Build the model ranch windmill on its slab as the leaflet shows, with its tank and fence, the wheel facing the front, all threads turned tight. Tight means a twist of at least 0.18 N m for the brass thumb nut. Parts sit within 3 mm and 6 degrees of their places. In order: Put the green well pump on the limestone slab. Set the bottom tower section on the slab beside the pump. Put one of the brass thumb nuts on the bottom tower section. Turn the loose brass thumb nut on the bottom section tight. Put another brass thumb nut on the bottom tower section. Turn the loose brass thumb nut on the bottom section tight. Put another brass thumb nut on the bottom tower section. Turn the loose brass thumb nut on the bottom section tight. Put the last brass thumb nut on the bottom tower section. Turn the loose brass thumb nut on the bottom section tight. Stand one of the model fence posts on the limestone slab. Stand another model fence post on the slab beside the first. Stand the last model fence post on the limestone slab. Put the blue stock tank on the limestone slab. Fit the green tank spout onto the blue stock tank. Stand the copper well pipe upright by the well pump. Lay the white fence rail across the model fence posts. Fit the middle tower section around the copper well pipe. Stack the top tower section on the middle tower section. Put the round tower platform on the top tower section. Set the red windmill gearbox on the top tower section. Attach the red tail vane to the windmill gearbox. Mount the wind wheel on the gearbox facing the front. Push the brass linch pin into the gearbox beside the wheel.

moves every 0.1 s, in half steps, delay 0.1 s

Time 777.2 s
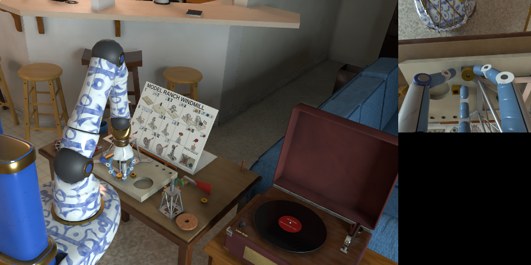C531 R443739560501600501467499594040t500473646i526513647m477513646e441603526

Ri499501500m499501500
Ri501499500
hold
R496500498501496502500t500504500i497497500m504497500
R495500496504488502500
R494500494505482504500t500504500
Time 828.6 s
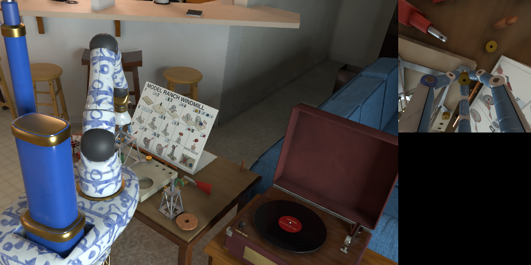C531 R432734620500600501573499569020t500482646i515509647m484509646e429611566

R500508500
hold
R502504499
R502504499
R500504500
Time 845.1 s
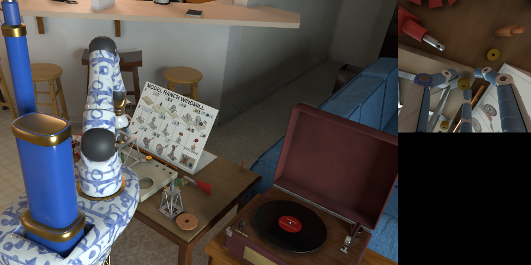C531 R428739619500600502572499569045t500473647i524514647m472522648e426613567

R541500505m507489498
R568500514m507489498
R568500512m503495499
R525500510m500499500
R479498515m499503500
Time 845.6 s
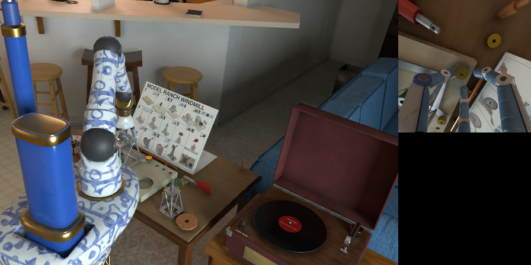C531 R438739620500600501572500569040t500470647i524514647m477511646e433614569

R471500532t500503499
R483500548
R475500527t500507498
R456498494t500510497
R466498467t500505499
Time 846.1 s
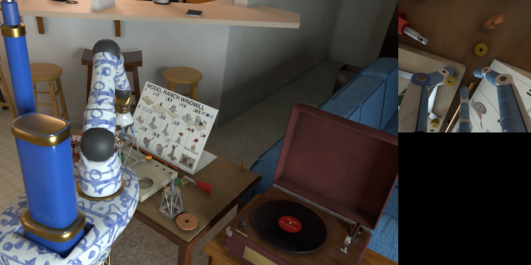C531 R431739626500600501572500569040t500472646i524514647m476514646e428617571

R493500458t500500501
R490500461t500498501
R469498470m499495500
R468500482m502493499
Rt500499500m508488498
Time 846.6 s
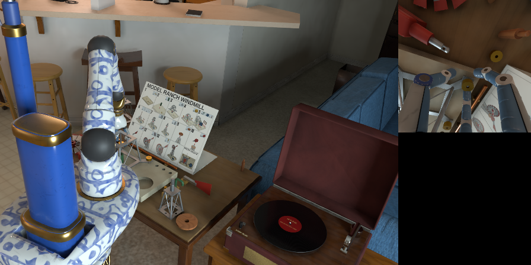C531 R425739618500600501572499569047t500473647i524514647m468523648e425613567

Rm510488497
Rm508493498
R501498502m506495498
R528498506m505499499
R559498515m503500499
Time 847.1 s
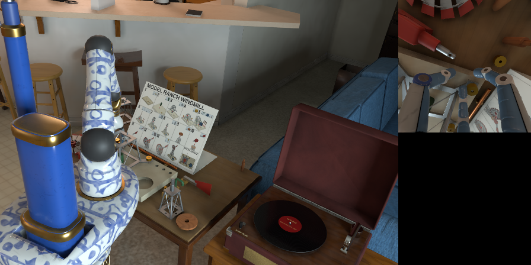C531 R425739618500600501572499569037t500472647i524514647m478508646e426613567

R574500517m500502500
R569500516m501508501
R525500510500498500500m498506501
R480498513m497505501
R472500531t500504499m497503501
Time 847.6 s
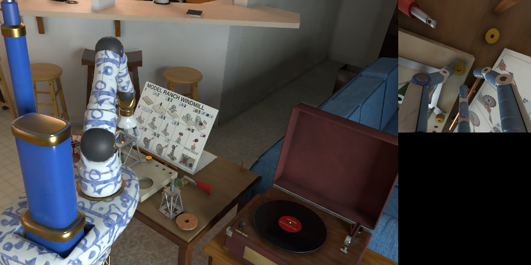C531 R437739621500600501572500570040t500468647i524514647m478512646e432615569

R483500548t500506499
R475500527t500508498
R455498492t500510497
R466498467t500505498
R498500459t500499500
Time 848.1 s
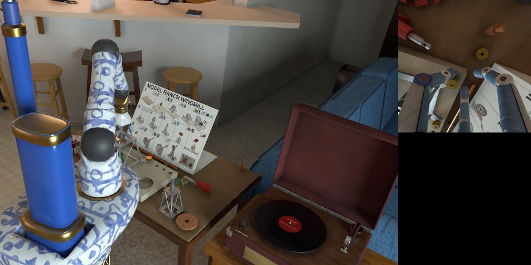C531 R428739625500600501572499570039t500474646i524514647m476515646e427616570

R520500469
R523500481t500497501m499496500
R517500494m500497500
Rm500499500
hold
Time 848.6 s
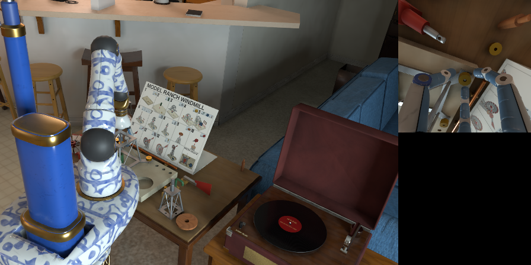C531 R432739620500600501572499570040t500472646i524514647m476514647e430614568

hold
R500500500497486499500t500504500i495497499m504498500
R498500501492472498500
R498500501491466496500t500504500i495497500m504498500
R498500501492464495500t500504500i496497500m505497500
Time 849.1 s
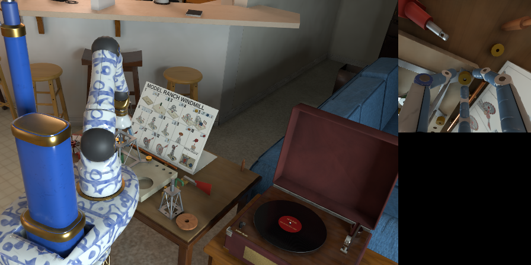C531 R432739619501600497562501578033t500476646i520512646m479512647e430615569

R498500501492464495500t500504500i496497500
R500500500492466495500t500504500i496497500m504497500
R498500501492466495500t500504500i496497500m505497500
R498500501494468494500t500504500i499500500
R498500501495480496500t500501500i498499499m502499499
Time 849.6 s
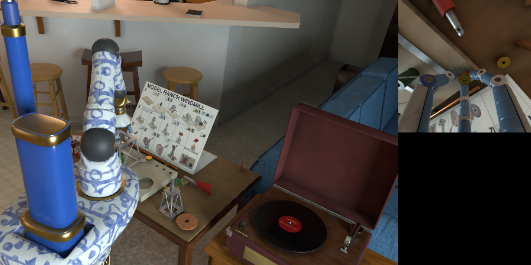C531 R432739620507599492534505594023t500480647i516510647m483509647e429617571

R500500500t500510495i486492492m514493492
Rt500519490i476485484m525487483
Rt500518490m525488484
Rt500517491m524489485
Rm523490486
hold
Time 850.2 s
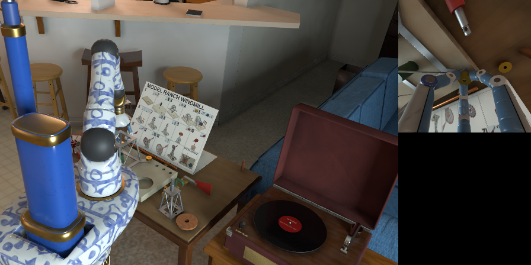C531 R432739620509599491528506596019t500483646i515509646m485507646e428618571

Rm524491486
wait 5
R500496500i478485486m524491486
hold
hold
R498496501500516500500
R499496503500530500500
R499496503500536500500
R499496503500538500500t500519489i474485482m526489483
R499496503500540500500t500522488i470485479m527486481
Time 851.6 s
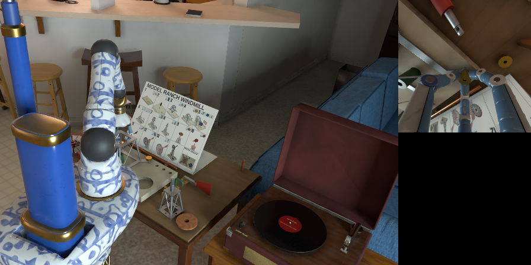C531 R432739620507599489548506588019t500482646i517507646m487509646e428618572

R499496503500540500500t500524485i467485476m528484478
R499496503500538500500i466486476m527482478
R501496502500538500500t500524486i467488477m527480478
R501496502500540500500i466490478m526479478
R501496502500540500500
